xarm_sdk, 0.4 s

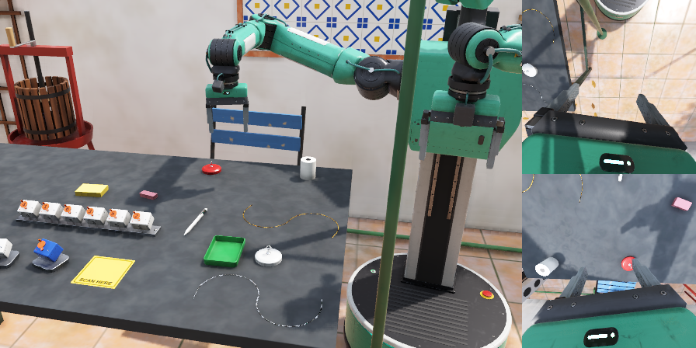R 387 -594 172, -1 0 -100, 38 -93 -1, 85. L 626 -4 266, 0 0 -100, 0 100 0, 110. Camera 1555 -36 638, -84 -33 -43, -36 93 -1
right.set_servo_cartesian([386.8, -593.7, 171.7, -179.6, 0.2, 22.1])
right.set_gripper_position(657)
left.set_servo_cartesian([625.9, -3.7, 265.5, 179.9, -0.1, -179.9])
left.set_gripper_position(850)

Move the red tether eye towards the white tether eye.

right.set_servo_cartesian([378.9, -643.2, 94.9, -180.3, 0.4, 38.1])
left.set_servo_cartesian([626.0, -4.5, 265.1, 179.9, -0.1, -179.9])
